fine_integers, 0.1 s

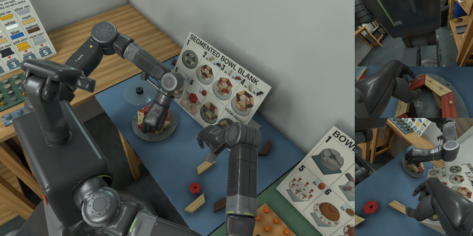R 422 -202 127, 0 0 -100, -3 100 0, 22, tips 15 22 124, 15 73 125, 6 44 74, -10 40 66, -21 39 59. L 337 55 55, -11 25 -96, 87 50 3, 20, tips 15 -23 124, 15 -71 125, 6 -44 71, -10 -41 61, -22 -40 55. Base. Camera 59 -530 931, 36 50 -79, 80 -59 -1
42178,-20183,12699,-536,31393,53,2166,1461,2152,12429,1540,7257,12546,641,4379,7439,-1000,4033,6608,-2144,3928,5924,33735,5467,5458,-14535,-25222,-2351,1983,1519,-2265,12408,1513,-7120,12502,622,-4377,7099,-1032,-4103,6133,-2201,-3965,5546,0,0,0

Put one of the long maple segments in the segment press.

42176,-20180,12694,-536,31394,41,2157,1475,2091,12432,1536,7250,12543,637,4363,7380,-999,4030,6570,-2131,3929,5932,33736,5469,5463,-14534,-25222,-2349,2004,1499,-2263,12408,1514,-7177,12501,604,-4364,7410,-1035,-4124,6317,-2098,-3956,5779,1,0,-1
